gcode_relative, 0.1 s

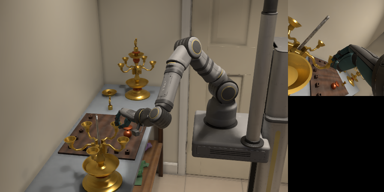R 459 251 221, 50 -26 -82, 68 -46 57, 0, tips 12 33 104, 20 45 105, 6 45 105. Base. Camera 146 1336 857, 17 -89 -42, -98 -18 -2

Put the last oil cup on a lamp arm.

G91 G1 X0.4 Y-0.3 Z0.1
M100 (thumb) -0.5 -6.0 2.0
M100 (index) 0.5 3.0 1.0
M100 (middle) 0.5 3.6 1.5
